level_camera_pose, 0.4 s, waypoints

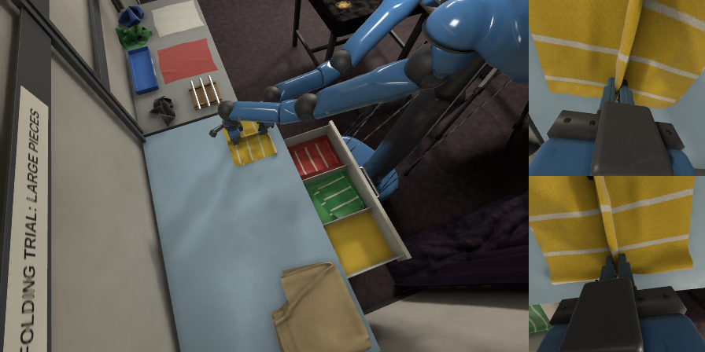R -50 1009 687, -23 97 -9, -36 1 93, 11. L -177 1012 637, 0 100 0, 36 0 -93, 10. Base. Camera 1826, -4 91 41, 100 4 0
R487752422477597491464501593011 L456753409500600500536500407010 B500500500

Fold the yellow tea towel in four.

R487746422477597491464500593006 L456746409500600500536500407006
